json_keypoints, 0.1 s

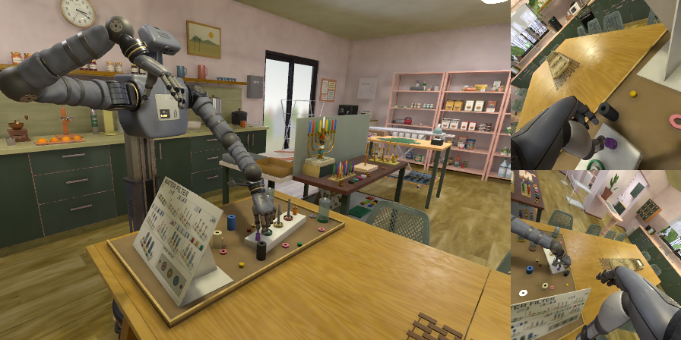R 442 -297 1325, 0 0 -100, 87 50 0, 96, tips 15 -12 123, 21 106 124, 4 106 125, -13 107 122, -28 104 102. L 649 -40 862, 0 0 -100, -86 50 0, 11, tips 15 -30 124, 15 -68 126, 7 -44 74, -10 -40 66, -21 -39 59. Base. Camera 1124 -863 1361, -51 82 -27, 85 53 3
{"right": {"points": [441.8, -296.5, 1445.1, 391.8, -326.1, 1325.2, 492.3, -268.1, 1325.1], "thumb": [15.0, -12.0, 123.1], "index": [21.1, 105.6, 124.2], "middle": [4.0, 106.3, 125.3], "ring": [-12.5, 106.7, 121.6], "little": [-28.1, 104.4, 102.2]}, "left": {"points": [648.5, -40.4, 982.1, 635.4, -32.2, 862.1, 662.2, -47.9, 862.1], "thumb": [14.7, -30.1, 123.6], "index": [14.9, -68.5, 125.7], "middle": [6.7, -43.9, 74.3], "ring": [-9.9, -40.1, 66.0], "little": [-21.0, -39.0, 59.5]}, "base": [0.0, 0.0, 0.000]}

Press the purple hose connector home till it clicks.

{"right": {"points": [446.0, -296.2, 1444.5, 395.6, -325.8, 1324.7, 496.1, -267.7, 1324.3]}, "left": {"points": [646.7, -36.3, 987.9, 627.5, -24.3, 867.9, 666.2, -46.7, 867.8], "thumb": [15.7, -16.1, 126.6], "index": [14.8, -68.7, 125.7], "ring": [-10.0, -40.2, 65.6], "little": [-20.7, -39.1, 59.5]}}
